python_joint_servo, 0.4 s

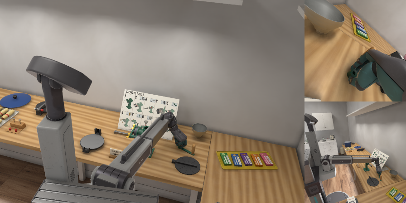R joints 15 81 275 -36 -87 100, 743 -305 23, 1 1 -100, -37 -93 -1, 18, tips 15 28 122, 24 60 122, 6 61 122, -8 28 67, -17 31 58. Torso joints 697. Base. Camera -830 -231 1285, 86 8 -51, 12 -99 5
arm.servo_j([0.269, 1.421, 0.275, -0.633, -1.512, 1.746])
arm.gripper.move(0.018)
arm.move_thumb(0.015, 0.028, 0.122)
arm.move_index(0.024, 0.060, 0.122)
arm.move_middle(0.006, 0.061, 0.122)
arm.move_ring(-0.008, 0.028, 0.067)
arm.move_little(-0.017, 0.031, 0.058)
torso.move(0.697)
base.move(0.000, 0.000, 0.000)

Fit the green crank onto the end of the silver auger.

arm.servo_j([0.296, 1.472, 0.265, -0.536, -1.516, 1.667])
arm.gripper.move(0.003)
arm.move_thumb(0.017, 0.046, 0.115)
arm.move_index(0.022, 0.052, 0.120)
arm.move_middle(0.005, 0.053, 0.118)
arm.move_ring(-0.008, 0.028, 0.064)
arm.move_little(-0.016, 0.031, 0.058)
